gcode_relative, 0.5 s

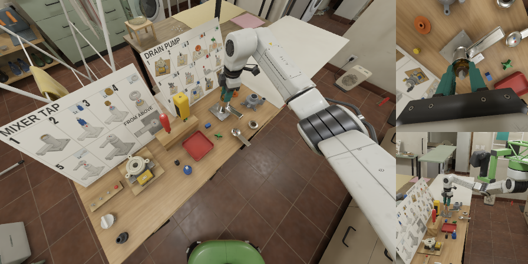R 927 66 109, 0 0 -100, -98 -21 0, 31. Base. Head 0 63. Camera 506 195 573, 45 0 -89, 0 -100 0

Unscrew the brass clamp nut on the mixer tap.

G91 G1 X0.6 Y0.1 Z0.6 A0.0 B0.0 C16.3 S0.0
